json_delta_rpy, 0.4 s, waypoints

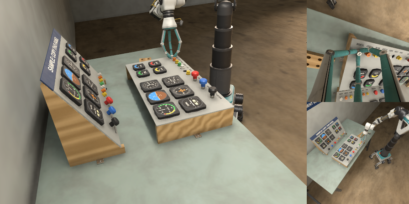R 525 -228 896, 26 12 -96, 89 35 29, 10, tips 0 -9 196, 11 7 198, -11 7 198. Base. Camera 1738 124 1392, -79 -32 -53, -33 94 -8

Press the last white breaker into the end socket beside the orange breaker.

{"arm": {"position": {"x": 2.8, "y": 1.0, "z": 6.2}, "rotation": {"roll": 0.1, "pitch": 0.7, "yaw": 0.1}, "grip": 0.07, "thumb": {"thumb_x": 0.0, "thumb_y": 15.9, "thumb_z": -5.6}, "index": {"index_x": -25.1, "index_y": -14.5, "index_z": -11.5}, "middle": {"middle_x": 23.8, "middle_y": -14.5, "middle_z": -10.7}}, "base": {"forward": -0.1, "left": 0.0, "turn_left": 0.0}}
